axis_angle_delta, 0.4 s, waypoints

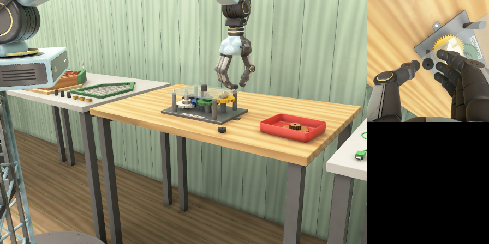R 791 160 126, -1 0 -100, -100 -3 1, 35, tips 0 -30 176, 30 27 178, 0 28 178, -30 27 178. Base. Camera 354 -1092 387, 17 94 -30, 98 -19 -3

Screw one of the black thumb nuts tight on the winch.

position: -0.3 -0.2 0.0; rotation: -0.03 0.08 1.00 30.0; gripper: 3.4; thumb: 0.0 0.0 0.0; index: 0.0 0.0 0.0; middle: 0.0 0.0 0.0; ring: 0.0 0.0 -0.1
base: 0.0 0.0 0.0
